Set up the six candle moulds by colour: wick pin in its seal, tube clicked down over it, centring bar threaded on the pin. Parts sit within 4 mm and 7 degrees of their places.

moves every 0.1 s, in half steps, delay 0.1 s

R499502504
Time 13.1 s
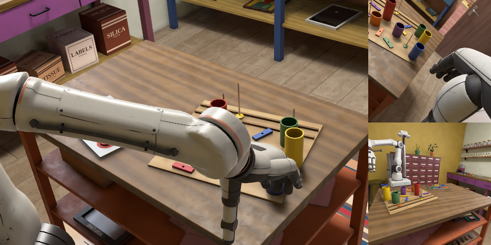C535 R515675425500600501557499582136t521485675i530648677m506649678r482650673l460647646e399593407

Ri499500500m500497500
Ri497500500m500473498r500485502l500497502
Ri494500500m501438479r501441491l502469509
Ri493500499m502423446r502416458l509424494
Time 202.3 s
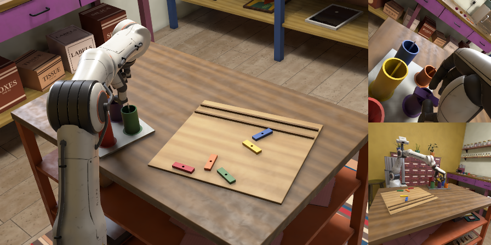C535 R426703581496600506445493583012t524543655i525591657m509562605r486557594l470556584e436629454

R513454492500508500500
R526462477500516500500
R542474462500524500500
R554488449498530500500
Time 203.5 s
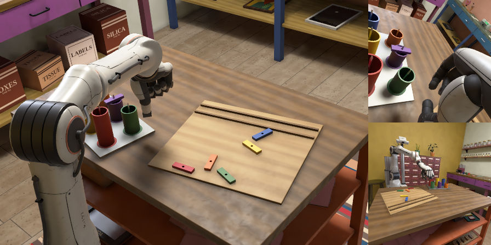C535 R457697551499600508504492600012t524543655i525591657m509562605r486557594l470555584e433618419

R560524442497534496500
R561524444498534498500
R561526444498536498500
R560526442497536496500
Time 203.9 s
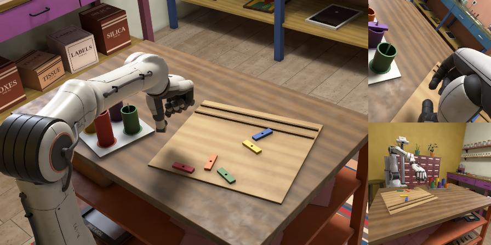C535 R472702536501600508534493594012t524543655i525591657m509562605r486557594l470555584e429617407

R561524444497534496500
R563524443496534499500
R563524443496536499500
R560526442497536496500
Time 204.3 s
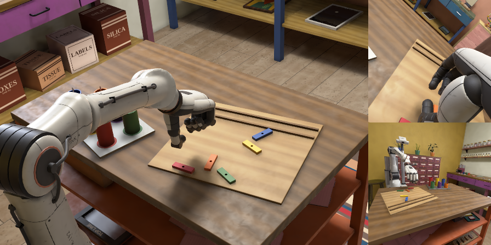C535 R485707522502600507557493582012t524543655i525591657m509562605r486557594l470555584e426618401

R560526442497536496500
R563526443495536497500
R561526446495534497500
R556526449497532496500
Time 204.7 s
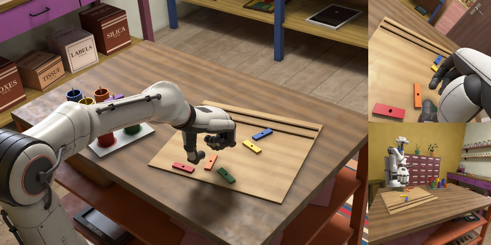C535 R499712509504600505577494564012t524543655i525591657m509562605r486557594l470555584e423618399

R545524459497528496500
R530518474498518498500
R514514489496510499500
R506506499
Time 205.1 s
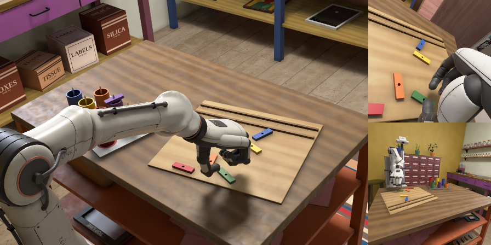C535 R506715502505600504585494552012t524543655i525591657m509562605r486557594l470555584e423618400

hold
hold
R498504502
R498508502
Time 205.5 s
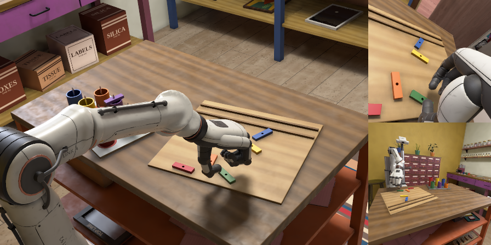C535 R506715502505600503586494551012t524543655i525591657m509562605r486557594l470555584e423618400

R500516502
R503524504
R503534504
R500534502
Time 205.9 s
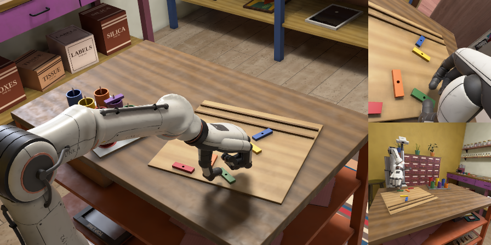C535 R507719502505600503586494551012t524543655i525591657m509562605r486557594l470555584e424618402

R500526502
R498514502
R499508504
R499504504
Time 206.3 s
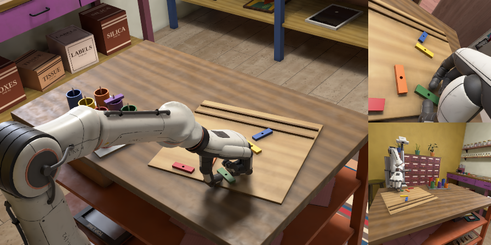C535 R507723502506600503586494551012t524543655i525591657m509562605r486557594l470555584e425618403

hold
Rt501505500i501494500
hold
Ri500494500
Rt500502500i500494500
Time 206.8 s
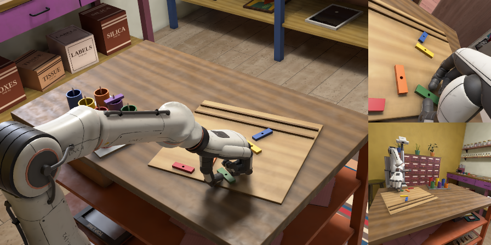C535 R507723502506600503586494551006t525547655i526586657m509562605r486557594l470555584e425618403

Rt500502500i501494500
Rt499498500i500499499
Rt500501498i500497497m500500499r500500499l501500499
Rt501505497i501494496m500500495r500500496l501501496
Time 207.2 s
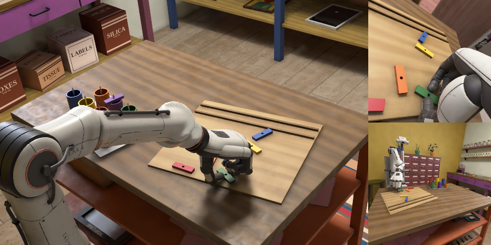C535 R507723502506600503586494551005t524547655i526583657m509562605r486557594l470555584e425618403

Rt501509496i501492496
Rt501508497m500500495r500500496l501501496
Rt501509497i501492497m500500496r500500496l501501497
Rm500500496r500500496l501501497
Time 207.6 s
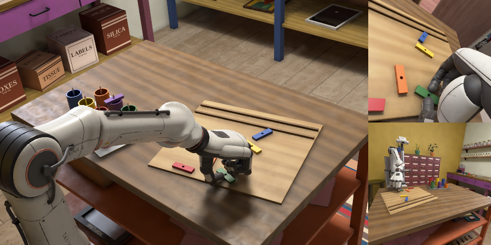C535 R507723502506600503586494551003t525548654i526581656m509562600r486557589l470557580e425618403

Rm500500496r500501496l500501497
Rm500500496r500501496l500500497
Rt501509496m500500496r499501496l500500497
R500498502m500500496r499501496l500501497
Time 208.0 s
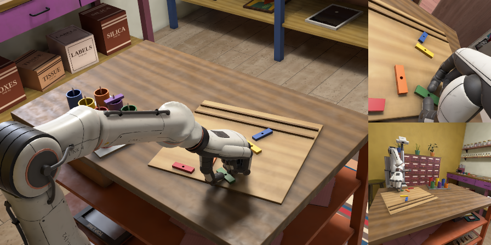C535 R507723502506600503586494551003t525548654i526581657m509562594r486558584l470558576e425618403

R500484502m500501496l500501497
R495470507500496500500
R486464515500492500500m500502498r500502498l500501499
R475464527500484500500
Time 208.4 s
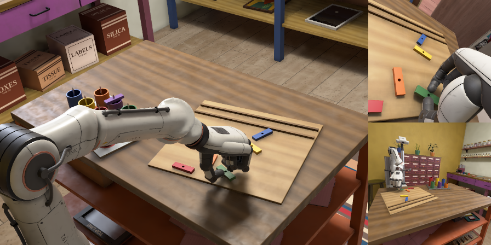C535 R507719502505600504585493552003t524548654i526581657m509563590r486558581l469559573e424618401

R461466540500472500500
R450468550500464500500
R446474551500462500500
R445478553500462502500
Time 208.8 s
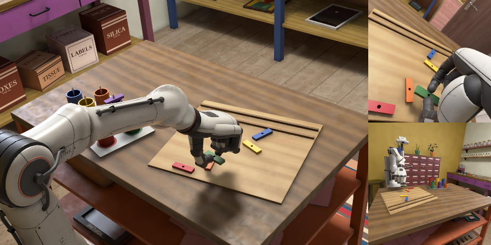C535 R499711509506600504574493567004t524548654i526581657m509564589r486560580l469559572e423618398

R445480553500462502500
R447482553500462502500
R446484551501464504500
R444484551503462504500
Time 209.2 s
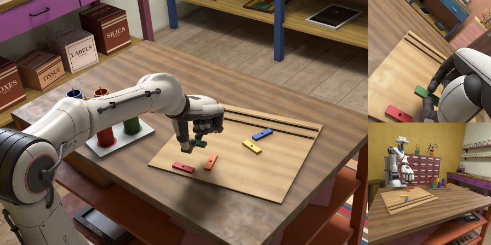C535 R486705521505600505548493587004t524548654i526581657m509564589r486560580l469559572e425618401

R445484553503462504500
R447484553501462504500
R447486553500462502500
R447484553502464502500
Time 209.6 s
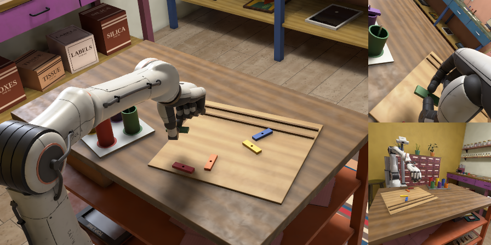C535 R475701530502600506525494597004t524548654i526581657m509564589r486560580l469559572e428617405

R446486551501464504500
R447486553501462504500
R447486553501462504500
R445486553501462504500
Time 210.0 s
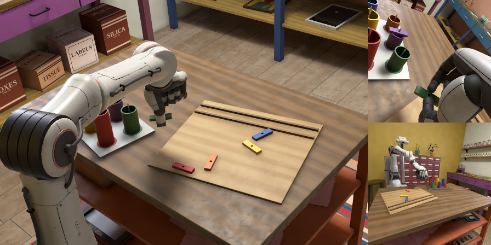C535 R462696543500600506494494600004t524548654i526581657m509564589r486560580l469559572e432617415

R447488553502462502500
R447488553502462502500
R447488553501464504500
R447490553501464504500
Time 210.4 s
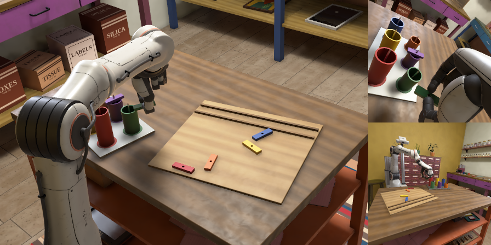C535 R451693553499600506466494594004t524548654i526581657m509564589r486560580l469559572e436619427

R449492552500464502500
R457496543500470502500
R471502530498480502500
R485504517500490502500
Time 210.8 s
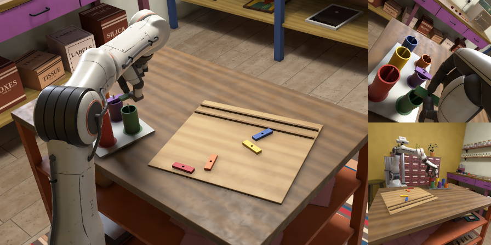C535 R440690563497600506444494583004t524548654i526581657m509564589r486560580l469559572e438622438

R494504509500496502500
hold
R501504504500500502500
hold
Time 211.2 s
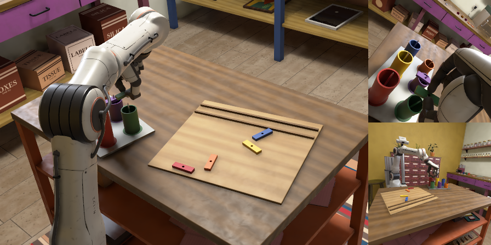C535 R439691564496600505441493581004t524548654i526581657m509564589r486560580l469559572e438623440

hold
R500516502500504500500
R500528502500506500500
R500530502500504500500
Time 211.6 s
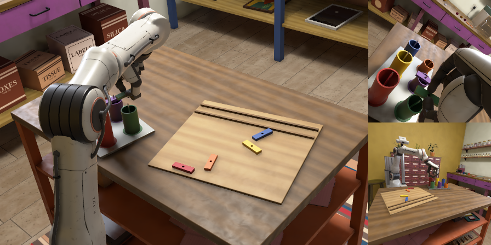C535 R439692564496600506443493582004t524548654i526581657m509564589r486560580l469559572e438623439

R501526504500504500500
R500526502
R498524502
R498526502
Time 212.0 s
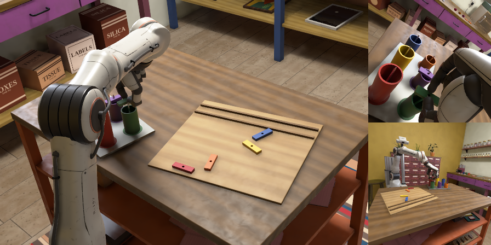C535 R439697564496600506445493583004t524548654i526581657m509564589r486560580l469559572e438622439

R498528502t502510496r499501499
R500524502
R500518502
hold
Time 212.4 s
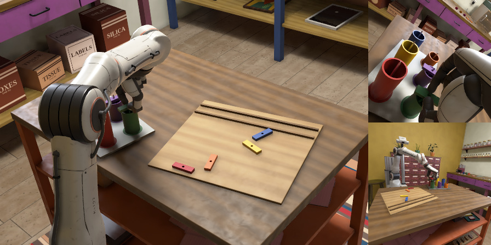C535 R439702563496600506445493583004t525548654i526581657m509564589r485560579l469560572e438623439

R499506504
hold
hold
Rt501507497i501494497
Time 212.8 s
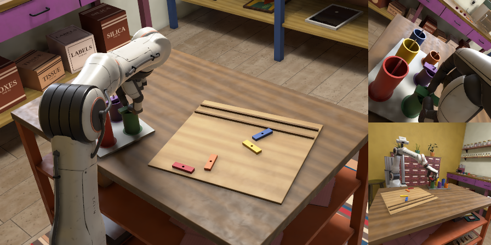C535 R439703564496600506445493583004t525548654i526581657m509564589r485561579l469560572e438623440

Rt500502499i500498499
Rt500499500i500501500
Rt500498500
Rt500498500i500502500
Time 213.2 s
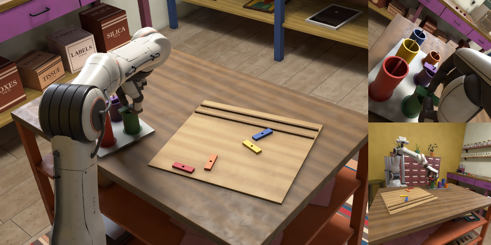C535 R439703564496600506445493583005t525547655i525583657m509564589r485561579l469560572e438623440

Rt500497500i500503500
Rt500495500i499507500m500499502r500499502l500499502
Rt500496500m500499508r501496504l500500504
Rt500499500m500499508r500498509l500498505
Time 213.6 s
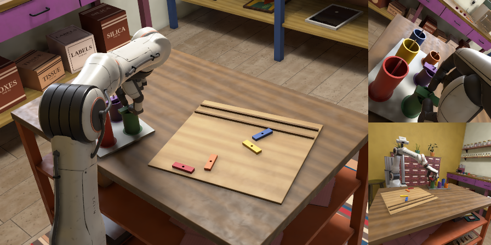C535 R439703564496600506445493583011t525543654i525588657m509564590r485560580l468559573e438623440

Rm500500509r500499506l502497508
Rm500499508r500500504
Rm500498506r500500503l500500504
Rm500499505r500500503l500500503
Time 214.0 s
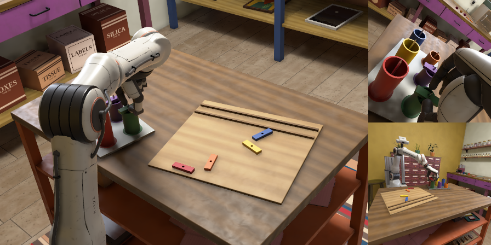C535 R439703564496600506445493583012t525543654i525590657m509562602r486557588l470556581e438623440

Rr500500503
Rr500500503
R500500502r500500503l501499501
R500490502
R501478504
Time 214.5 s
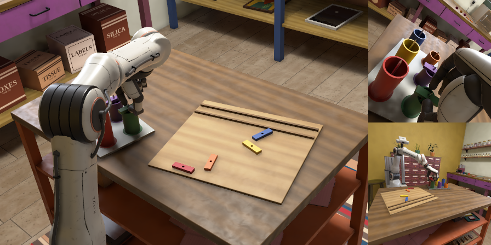C535 R439703563496600506445493583012t525543654i525590657m509561605r486557593l469556584e438623439

R501470504
R504470499498498500500
R518476488498494500500
R538490475500488500500
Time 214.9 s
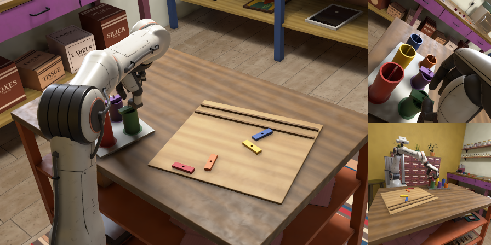C535 R440696563496600506444493583012t525543654i525590657m509561605r486557594l470555585e438622438

R557506459500482500500
R571518446498478500500
R580526440498476500500
R582530440498474500500
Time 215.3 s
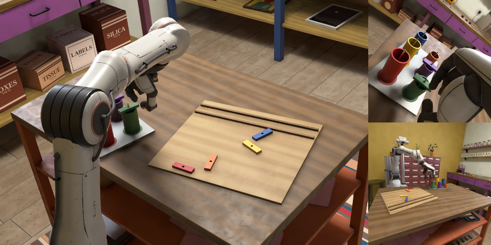C535 R453696552495600506433492574012t525543654i525590657m509561605r486557594l470555585e442622436

R580534440496474501500
R580536440496476501500
R580538440496476499500
R580538440496474499500
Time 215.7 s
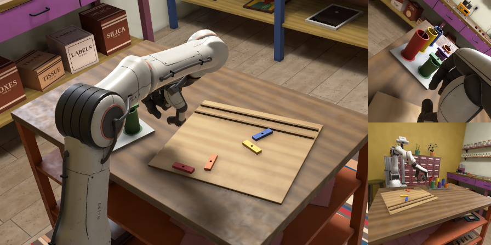C535 R469702540494600506421492561012t525543654i525590657m509561605r486557594l470555585e447623437

R578540441496474501500
R580540440496476501500
R571538446496478499500
R559534456496482499500
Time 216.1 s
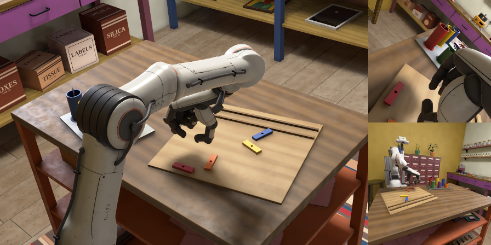C535 R488710524493600505411492544012t525543654i525590657m509561605r486557594l470555585e458627440

R540528472496488499500
R524522485496492499500
R509514494
hold
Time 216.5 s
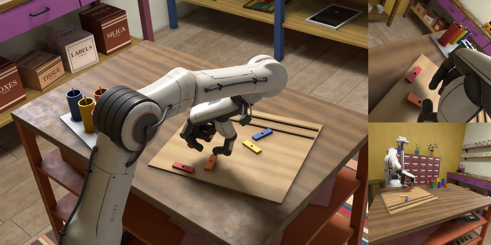C535 R496715519493600503407492537012t525543654i525590657m509561605r486557594l470555585e462629441

hold
R501510504
R503520504
R502530502
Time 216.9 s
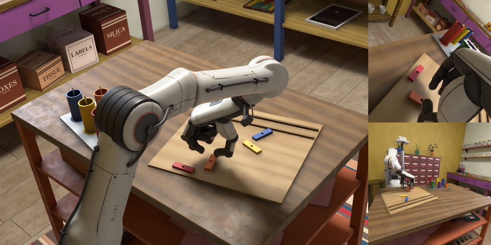C535 R496716518493600502407493536012t525543654i525590657m509561605r486557594l470555585e462629441

R500534502
R498528502
R498520502
R500510502
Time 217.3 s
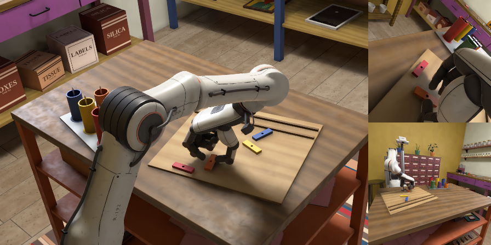C535 R496722518493600502407493536012t525543654i525590657m509561605r486557594l470555585e463630443

hold
hold
Rt500503500i501496499
Rt500505500i501494499
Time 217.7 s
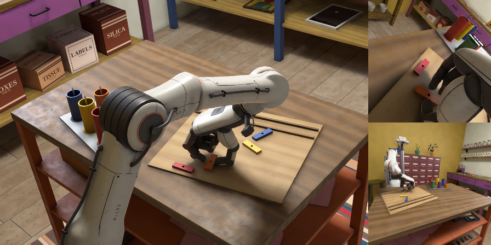C535 R497723518493600502407493536011t525544654i525590657m509561605r486557594l470555585e463630443

hold
Ri500495500
Rt499502500i500496500
Ri500495500
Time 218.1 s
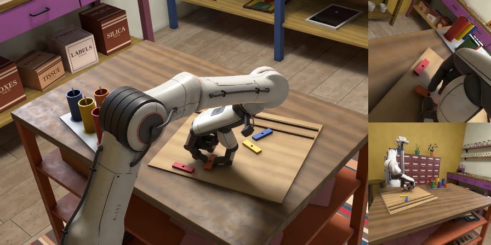C535 R497723518493600502407493536004t525548654i525584657m509561605r486557594l470555585e463630443

Rt500499500i500499500
Rt501502498i501497498m500500498r500500499l500500499
Rm500500496r500500496l500501497
Rt501504499i501496499m500500496l501500496
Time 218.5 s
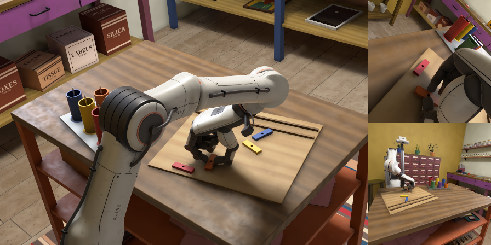C535 R497723518493600502407493536003t525548654i526582656m509562604r486557593l470555584e463630443

Rt500504499m500500496r500500496l501501496
Rm500500497r500501497
Rm500501497l500501498
R498502502i500497498
